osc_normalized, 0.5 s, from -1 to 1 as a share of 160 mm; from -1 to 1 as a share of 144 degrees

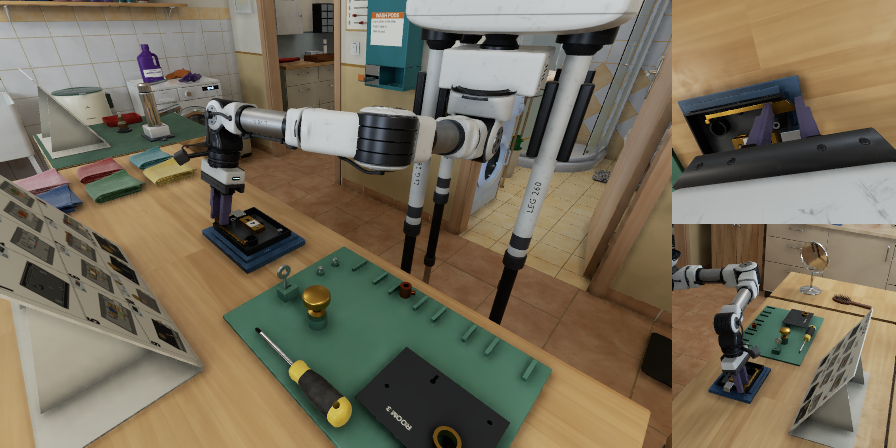R 647 -431 46, 26 -6 -96, -20 -98 0, 30. Base. Camera 1050 165 435, -70 -48 -52, -56 83 -1

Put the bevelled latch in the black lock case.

[0.000, -0.001, -0.031, 0.000, 0.000, 0.000, 1.00, 0.000, 0.000, 0.000]
